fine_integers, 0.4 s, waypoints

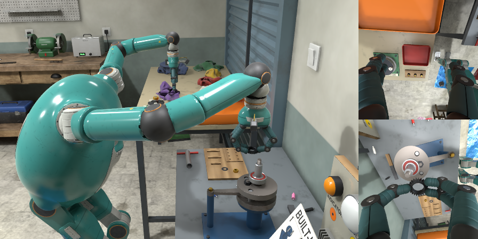R 602 -300 267, 0 1 -100, -98 19 0, 25, tips 0 -23 129, 12 19 131, -12 20 130. L 362 499 252, 1 0 -100, 0 -100 0, 126, tips 0 75 145, 12 -74 147, -12 -74 147. Base. Camera 392 -1140 726, -1 92 -38, 100 0 -2
60214,-30049,26690,-19965,24126,72,2536,0,-2304,12921,1152,1899,13051,-1151,1986,13035,36213,49876,25241,31368,31,143,12610,0,7514,14544,1151,-7407,14654,-1151,-7407,14654,0,0,0

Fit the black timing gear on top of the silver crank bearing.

60523,-30379,26635,-19960,24134,-21,1065,0,-1823,12672,1152,1442,12835,-1152,1669,12878,36214,49885,25225,31368,28,139,12610,0,7515,14544,1151,-7407,14654,-1151,-7407,14654,4,17,2
